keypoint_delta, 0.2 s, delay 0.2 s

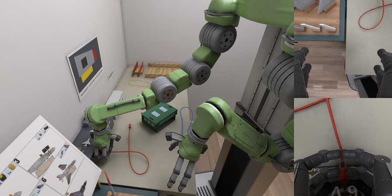R -221 700 545, 0 100 0, -18 0 -98, 0, tips 18 -9 129, 18 4 129, -18 11 130, -18 -12 130. L 87 544 364, -35 94 0, 14 5 99, 126, tips 18 74 147, 18 -74 147, -18 -74 147, -18 74 147. Base. Camera 732, -1 57 82, 100 3 0

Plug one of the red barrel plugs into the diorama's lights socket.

R498501500505500526496500474t500488501i500516501m500510501r500491500 L499500500500501500500501500 B500500500
